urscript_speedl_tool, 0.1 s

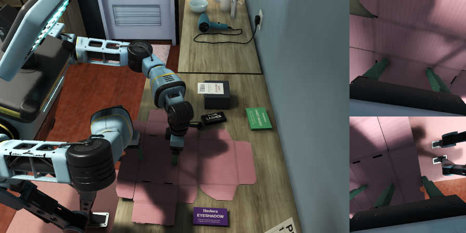R -192 867 672, 11 99 -1, -99 11 7, 73. L -26 898 720, -11 99 1, -7 0 -100, 101. Base. Camera 914, -2 70 71, 100 3 0

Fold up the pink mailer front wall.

speedl(in_tool([0.000, -0.025, -0.051, 0.62, 0.01, -0.03]), a=5) # right
rq_move(92) # right
speedl(in_tool([0.003, 0.005, -0.001, -0.03, -0.17, -0.01]), a=5) # left
rq_move(21) # left
set_base([0.000, 0.000, 0.00])
